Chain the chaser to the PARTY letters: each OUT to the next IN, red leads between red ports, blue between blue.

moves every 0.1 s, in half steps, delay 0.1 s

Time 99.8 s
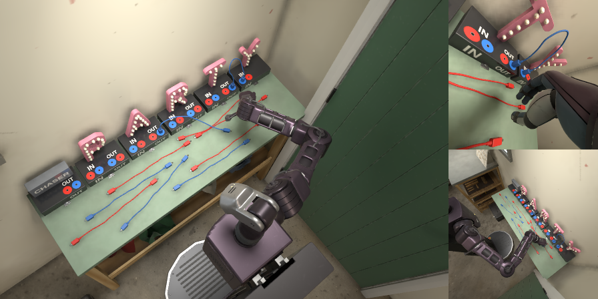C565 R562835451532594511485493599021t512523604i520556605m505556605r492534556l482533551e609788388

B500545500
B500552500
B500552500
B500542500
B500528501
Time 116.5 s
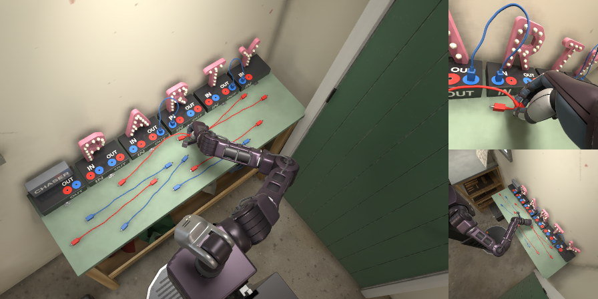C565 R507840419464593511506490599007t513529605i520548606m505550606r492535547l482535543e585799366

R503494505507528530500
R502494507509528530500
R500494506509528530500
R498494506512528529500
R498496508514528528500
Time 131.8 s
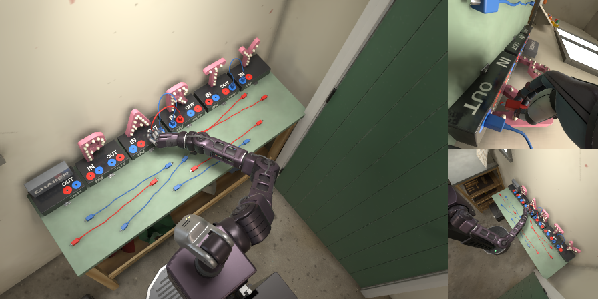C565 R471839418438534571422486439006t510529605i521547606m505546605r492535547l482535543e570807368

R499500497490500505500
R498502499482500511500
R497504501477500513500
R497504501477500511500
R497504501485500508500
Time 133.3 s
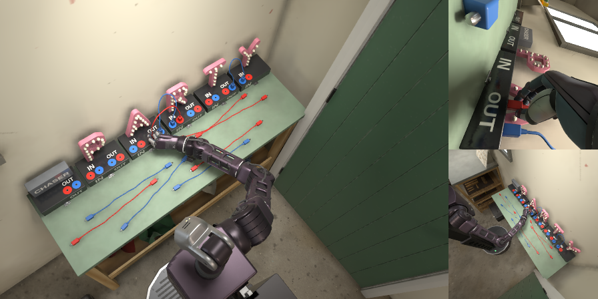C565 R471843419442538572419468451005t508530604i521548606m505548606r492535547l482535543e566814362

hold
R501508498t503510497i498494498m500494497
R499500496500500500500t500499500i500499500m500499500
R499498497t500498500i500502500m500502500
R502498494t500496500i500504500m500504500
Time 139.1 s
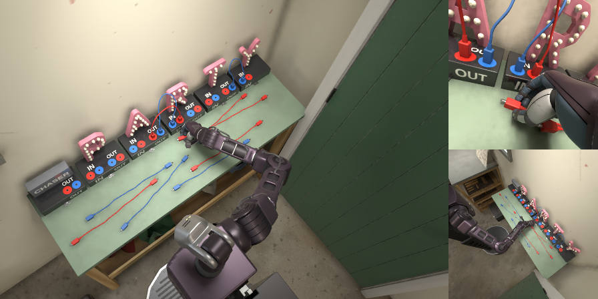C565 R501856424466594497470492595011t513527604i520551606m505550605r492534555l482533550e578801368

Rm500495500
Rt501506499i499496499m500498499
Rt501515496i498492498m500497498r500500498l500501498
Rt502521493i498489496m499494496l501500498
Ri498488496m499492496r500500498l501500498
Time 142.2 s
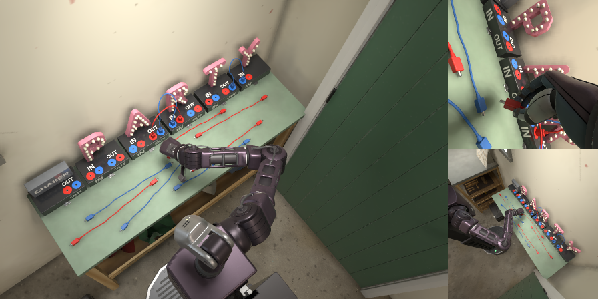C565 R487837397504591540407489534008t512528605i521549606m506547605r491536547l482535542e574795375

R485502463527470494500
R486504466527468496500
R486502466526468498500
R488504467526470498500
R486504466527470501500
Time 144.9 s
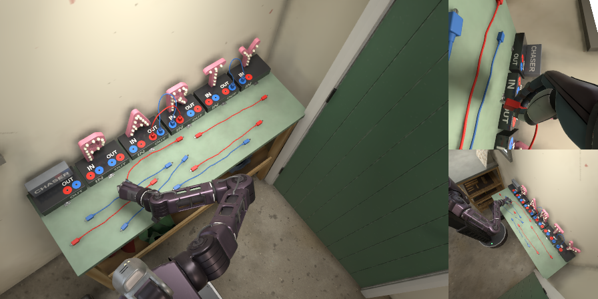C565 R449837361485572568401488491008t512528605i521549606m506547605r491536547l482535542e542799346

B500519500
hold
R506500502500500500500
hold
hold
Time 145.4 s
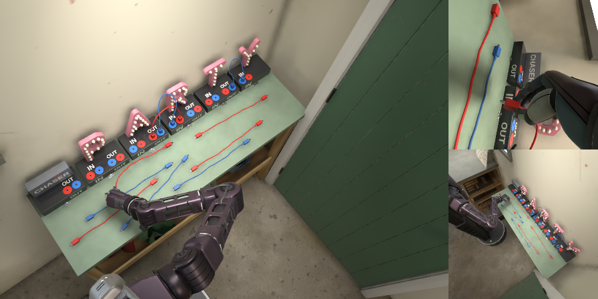C565 R444838357485572568401488491008t512528605i521549606m506547605r491536547l482535542e539799343

hold
hold
hold
hold
R484500491506494502500
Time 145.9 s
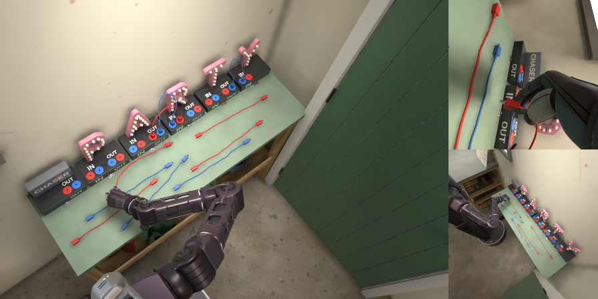C565 R444838357485572568401488491008t512528605i521549606m506547605r491536547l482535542e538799343

R465502480512488502500
R444504471518480504500
R431504467522474505500
R425504467525470506500
R420502469527468509500
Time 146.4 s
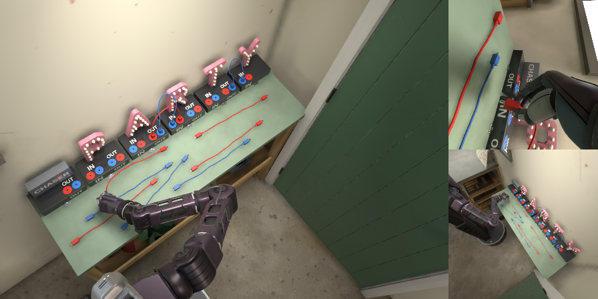C565 R433838352473563573404487476008t512528605i521549606m506547605r491536547l482535542e530805342

R421500478526468511500
R423496490523470512500t502517494i497490496m499493497
R423494510523470514500t502518493i497489496m499492496
R423496529521470513500t502520493i497488496m499491496
R429500544517476512500
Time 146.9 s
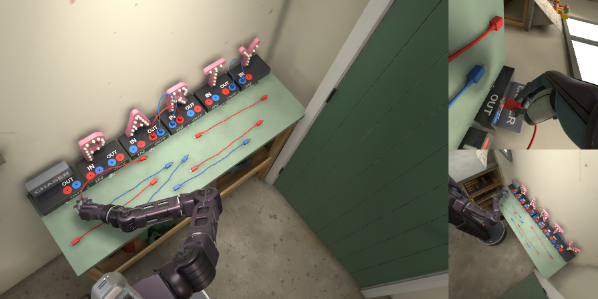C565 R413837350449543574415486450007t512528604i520549606m505547605r491536547l482535542e518809342

R435506550512482508500
R448508544506490506500t503521492i498488495
R460508537505494504500
R478504522t502518494i498489496m500492497
Rt502515495i498490497m500494497
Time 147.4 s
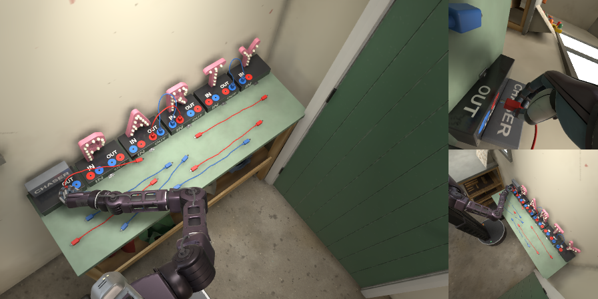C565 R399838361438534571422486439007t512528605i520548606m505547605r491536547l482535542e509810341

hold
Rt502516495m499493497
hold
hold
hold
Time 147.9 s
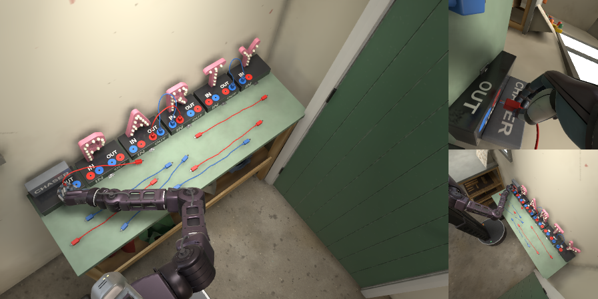C565 R399838362438534571422486439007t512527605i520548607m505546605r491536547l482535542e508810341

R499500496
hold
hold
hold
hold
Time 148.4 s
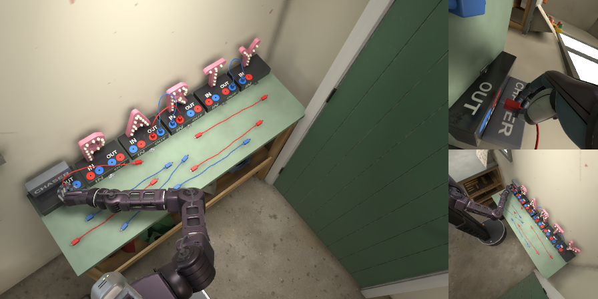C565 R399839361438534571422486439007t512527605i520548607m505546606r491536547l482535542e508810341

hold
hold
R500502494503498503500
R501506492506500506500
R502510492
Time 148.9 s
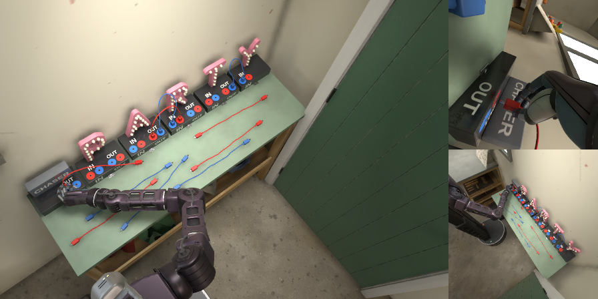C565 R399839361437532571423486438007t512527605i520548607m505546606r491536547l482535542e509813339

R501510496503500503500
R499510497
R499514497
R501516498500508500500
R500520500501514498500t502518494i498489496m500493496
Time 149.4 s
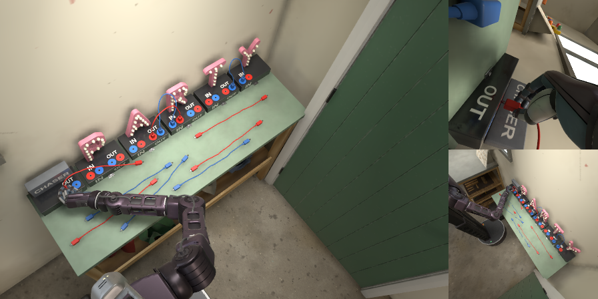C565 R399841360437529572423485438007t511527605i520548607m505546606r491536547l482535542e509816335

R498524499501518498500t503519494m500492496
R499528502499518497500t503521492i498488495m500491495e490522473
Rt504522492i498487495e494514481
R502520501499506497500
hold
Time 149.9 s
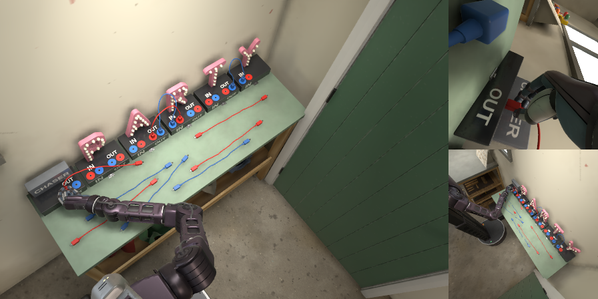C565 R399843361445529578417485447007t511528605i520548606m505547605r491536547l482535542e507820330

hold
hold
R500508500499500497500t504519493i498489496m499491496l500500501
R499500497500500500500t503509497i499496498m500498498r500500502
R499498497t502498499i500505499m500506499r500497505l501498504
R502496494t502494500i499508499m500509500r500498507l501498506
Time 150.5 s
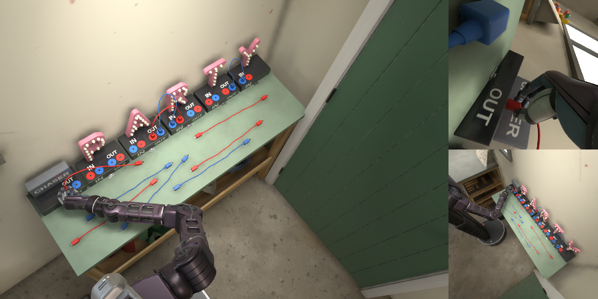C565 R399843361445528579416485447008t511528605i521549606m505548605r492536548l481535543e507821330

R517490480498502499500i500508499m500509501
R537484466495506496500i499505500m500505501r500500504
R559480462490516492500i500501500m500501500l500500502
R573480469485524489500e554480522
R576484479479530487500i500499500
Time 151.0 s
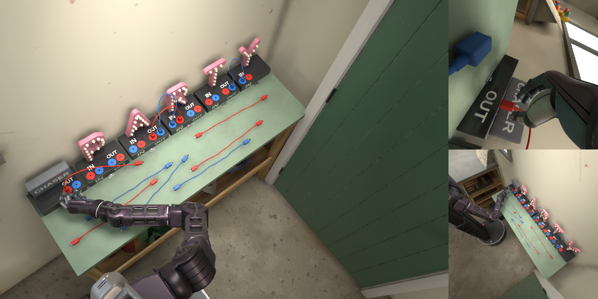C565 R407840355452533581412485454022t513522605i520557605m505557605r492534555l482533550e516818333

R573486490477532486500
R567488501475534487500
R563490506477534488500
R559492511476534490500
R556494514475534492500
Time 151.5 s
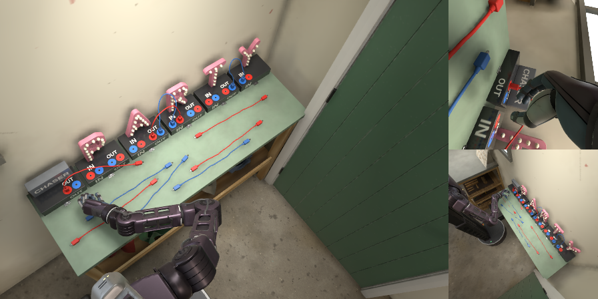C565 R425838354478553582402488482022t513522605i520556605m505556605r492534556l482533550e524815334

R554494520475534494500
R552494521474534496500
R551494525473532498500
R548496528473532499500e516484509
R546498534475534500500e515482511
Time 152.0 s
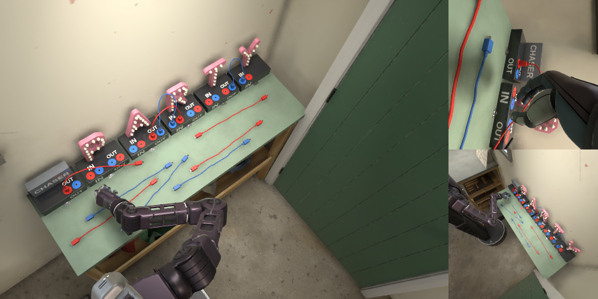C565 R440837360502571570401491512022t513522605i520556605m505556605r492534556l482533550e528813335

R543498537474534502500
R541500541476534503500
R538500544475534505500
R537502548475534506500
R536502552476534509500
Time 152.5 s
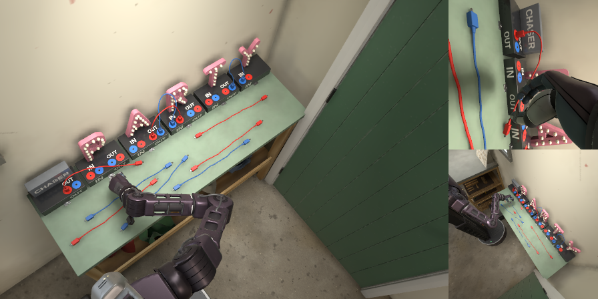C565 R451838369517585550409495541022t513522605i520556605m505556605r492534556l482533550e531810337

R533502553476534509500
R531504552478534510500
R530506550479534512500
R531510548479534514500
R528516543480534515500
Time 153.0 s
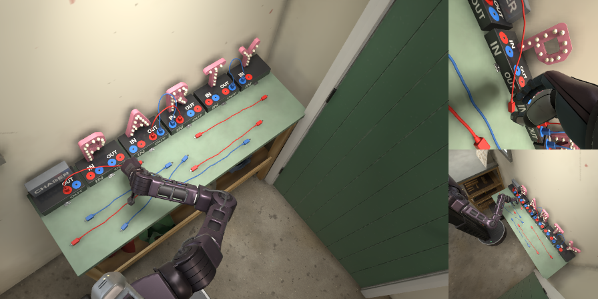C565 R459839381520594526425498566022t513522605i520556605m505556605r492534556l482533550e533808338

R524520537483532513500
R514516521489520509500
R504508506494508504500
hold
hold
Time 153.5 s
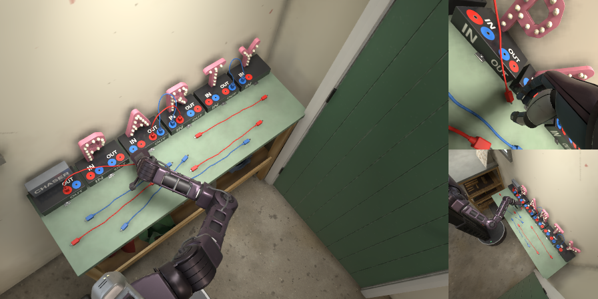C565 R463843387516598512438500578022t513522605i520556605m505556605r492534556l482533550e533808338

hold
R515502480497498509500
R533508458492498518500
R549518440489496526500
R550528438487496525500
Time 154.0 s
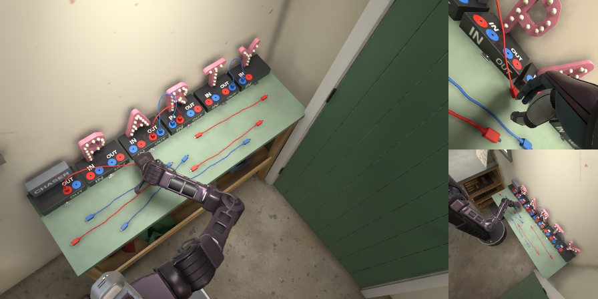C565 R468845381505599509437497577022t513522605i520556605m505556605r492534556l482533550e543807333

R533540456492496518500
R513550479495498509500
R500550494
R498540499
R498522499
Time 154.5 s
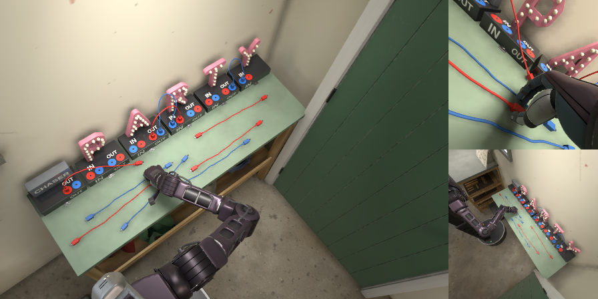C565 R472855375497600504436495576022t513522605i520556605m505556605r492534556l482533550e550808327

hold
hold
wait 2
Rt500505500i500495500m500495500
hold
Rt500506500i500495500m500495500
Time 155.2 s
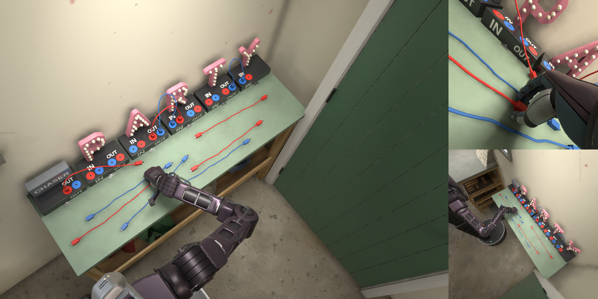C565 R472856375497600504436495576015t513525605i520553605m505553605r492534556l482533550e549809326

Rt500506500i500495500m500495500
Rt500506500i500495500m500495500
Rt500504498i500499499m500499499
Rt500509497i499497498m500498498r500500499l500500499
Rt501513495i499495498m500495497r500500497l500500498
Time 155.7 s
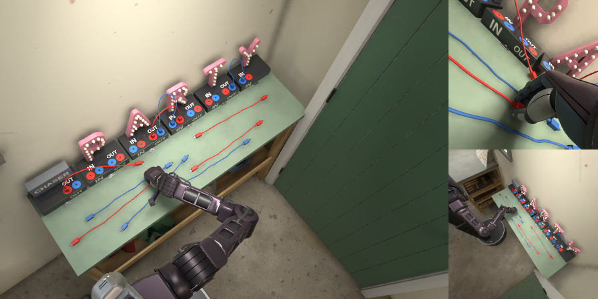C565 R472856375497600504436495576011t513527605i520550605m505551605r492534555l482533550e549809326

Rt501514495i499494498l501500498
Rt501513496l501500498
Ri498493498m499494498r500500498l501500498
Rt501508498i499495499m499495499r500500498
Rm499495498r500500498l500500498
Rm500496498r500500498l500500498
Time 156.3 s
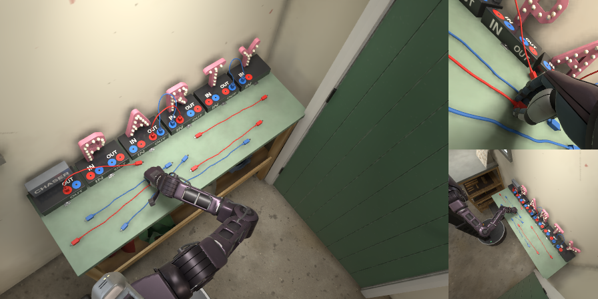C565 R472856375497600504436495576010t513528605i520550606m505550606r492534551l483533547e549809326

R500494500r500500498
R502480501
R510470508r500501498l500501499
R522470518
R530486525
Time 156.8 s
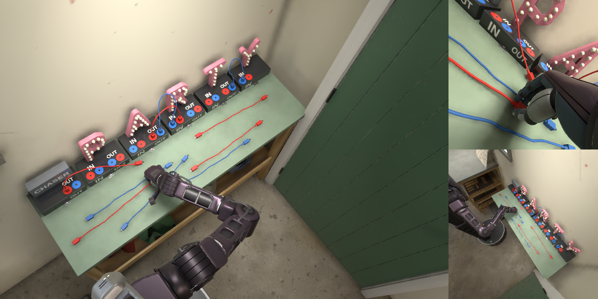C565 R473852376497600504436495576010t513528605i520550606m505550605r492534549l482534544e552805328

R530508525e519476506
R523522518e512488502
R512526508r500501499l500501499e505498497
R504520501
hold
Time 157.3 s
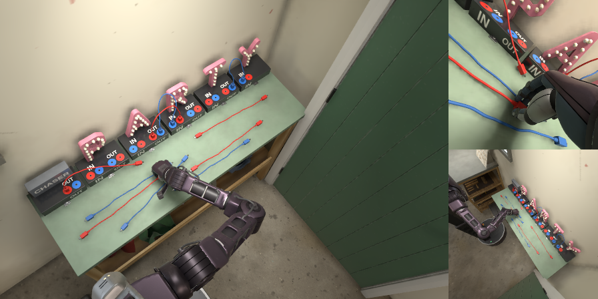C565 R479855380497600504436495576010t513528605i520550606m505550605r492535548l482535544e554803328

hold
hold
Rt500507498i499496499m500497499
Rt500502500i500499500m500499500
Rt500499500i500501500m500501500
Rt500497500i500503500m500503500
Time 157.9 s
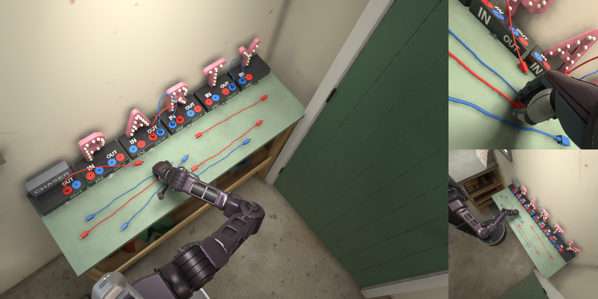C565 R479856380497600504436495576011t513527605i521550606m505551606r492536547l482535543e554803328

Rt500495500i500505500m500505500
Ri500506500m500505500r500500501l500499501
Ri500504500m500503500r500499505l500498505
Rt500500499r500500504l500499504
Rr500499502l500500502
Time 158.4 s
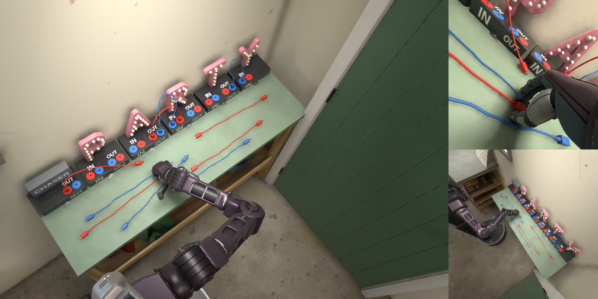C565 R479856380497600504436495576022t513522605i521557606m505556605r492535550l482533546e554803328

Ri499499500r500498503l500500501
Rl500500501
Rr500500503
R498498499l501499502
R499484497
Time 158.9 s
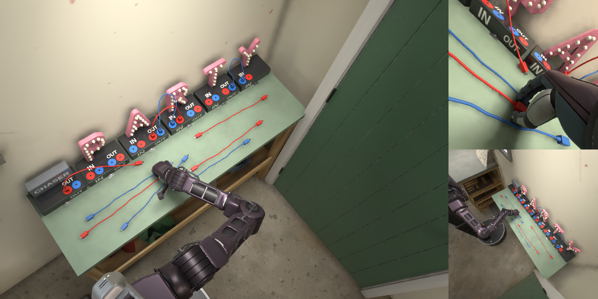C565 R479856380497600504436495576021t513523604i520556606m505556605r492534555l482533548e554803328

R499464497
R499446497l500500501
R498440499
R498458499
hold
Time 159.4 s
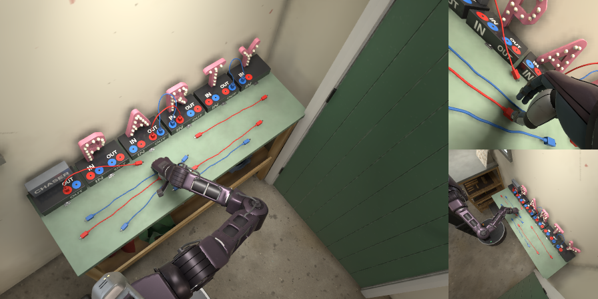C565 R479845380497600504436495576021t513523604i520556606m505556605r492534555l482533550e556798331

hold
hold
R472494514506502489500t500494501i500506500m500506500
R444488530511506478500t500482501i500518500m500518500
R421486541513506473500t500472500i500528499m500528500
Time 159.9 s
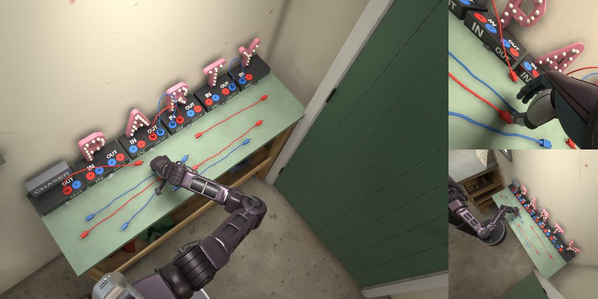C565 R475844383503600507437496577035t513516605i520563606m505563606r492534555l482533550e549802333

R422492540513506473500t500473498i500524499m500526500
R450494526508502482500m500516499
R479496508i500506498
hold
hold
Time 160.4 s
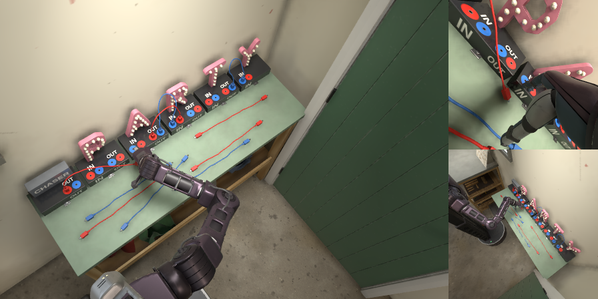C565 R465843389516598513438500578081t513490603i520586605m506589605r492534555l482533550e534807339

hold
R498500499
hold
hold
hold
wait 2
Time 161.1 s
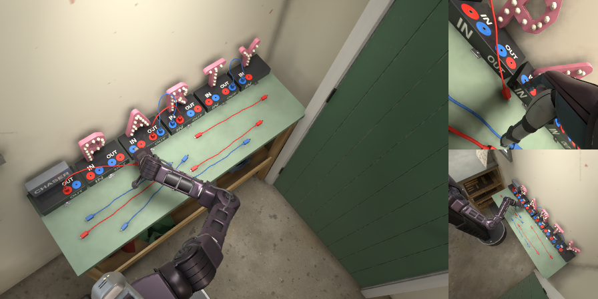C565 R465843389516598513438500578081t513489603i520585606m506589605r492534555l482533550e534807338

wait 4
R503522499
R504544499
R504554499501502498500
R502546501
R500536500
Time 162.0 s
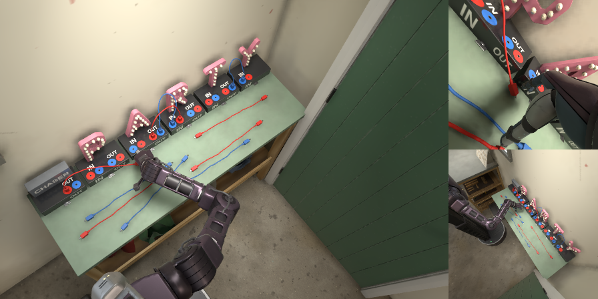C565 R466852389517598513439500579081t513489603i520585606m506589605r492534555l482533550e534810336

R501528498
R499514497
hold
hold
hold
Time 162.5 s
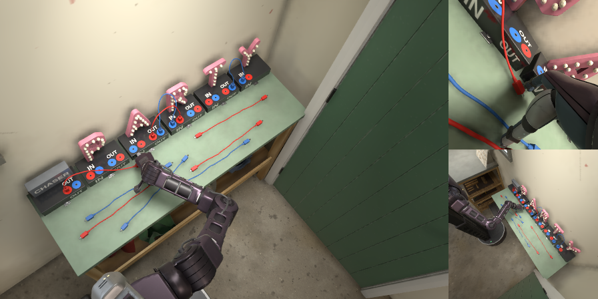C565 R466855389517598513439500579081t513489603i519585606m506589605r492534555l482533550e533811335

Rt500509501i500497500m500494500
Rt500516501i500490500m500488500
R498500499t500515501m500488500
Rt500512500m500488500
Rt500513500i501493499m500488500
Rt500513500i501490500m500488500
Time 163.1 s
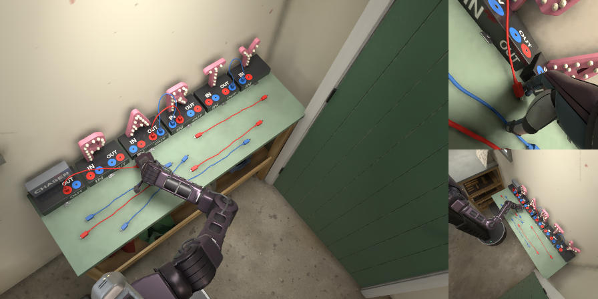C565 R466855389517598513439500579051t513509605i520574606m505572605r492534555l482533550e533811335

Rt500512500i500489500m500488500
Rt500508500i500488500m500488500
Rt500503500i500494500m500495500
Rt500503500i500494500m500496500
Rt500503499i500497499m500498499
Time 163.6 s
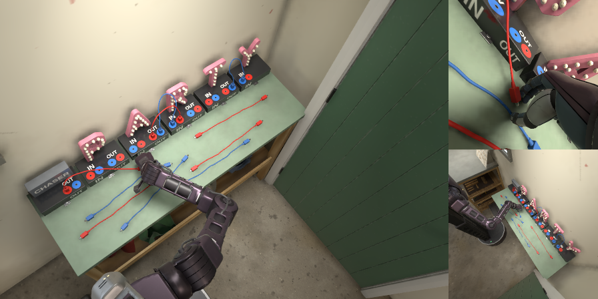C565 R466855389517598513439500579025t513521605i520559606m505558605r492534555l482533550e533811335

Rt500500499i500498500m500499500
Rt500504499i500497499m500498499
Rt500498500i500501500m500501500
Rt500503500i500498500m500499500
Rt501507498i499497499m500497499r500500498l500500498
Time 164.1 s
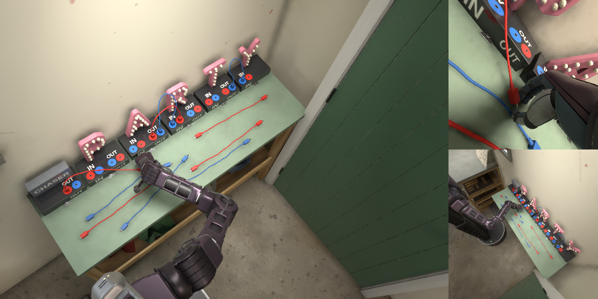C565 R466855389517598513439500579021t513523604i520557605m505556605r492534555l482533550e533811335

R498498499t501511498i499495499m500495499l501500498
Rt500497501i500501500m500501501r500500501l500500501
Rl500500501
R498500499
hold
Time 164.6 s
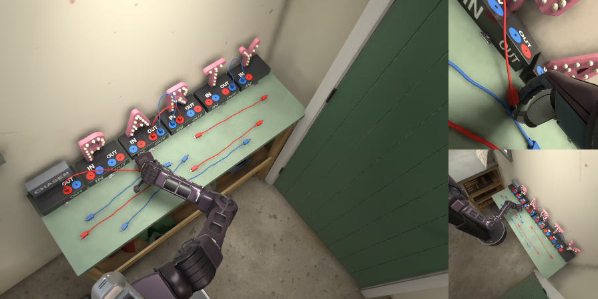C565 R466855390517598513439500579020t513524604i520556605m505556605r492534555l482533550e533811335

hold
R498498499
hold
hold
R498500499
hold
hold
R498498499
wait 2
R498500499
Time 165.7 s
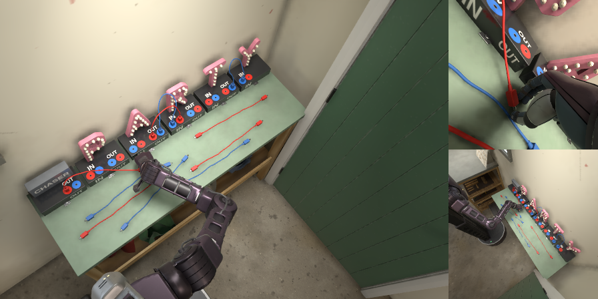C565 R465855390517598513439500579021t513523604i520556605m505556605r492534556l482533550e533811335

hold
R497498501
hold
hold
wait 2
R495472496501510503500
